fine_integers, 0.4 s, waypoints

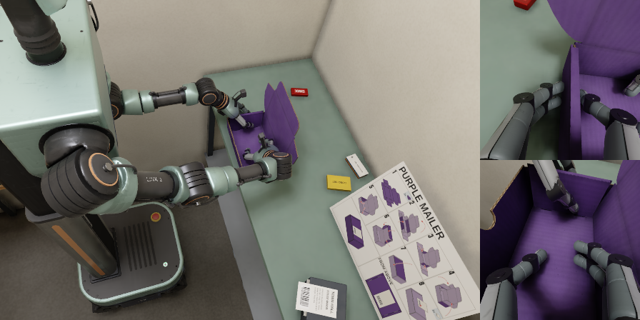R 553 51 22, -1 73 -69, 98 15 14, 38, tips 0 -28 145, 12 28 146, -12 27 147. L 565 179 25, 68 -9 -73, -1 -99 11, 17, tips 0 31 145, 12 -1 146, -12 -5 144. Base. Camera 192 -572 1136, 23 45 -86, 95 -29 10
55316,5084,2222,-15672,-19445,-8246,3818,0,-2771,14527,1151,2763,14641,-1152,2750,14660,56456,17876,2517,28290,459,11045,1705,0,3125,14507,1151,-86,14647,-1152,-493,14423,0,0,0

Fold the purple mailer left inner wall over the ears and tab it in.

55308,5116,1140,-15756,-19536,-8271,4557,0,-3312,14724,1151,2768,14677,-1151,3050,14660,56274,17874,2397,28395,371,10816,0,0,322,13506,1152,1970,13505,-1151,823,13715,-26,1,1
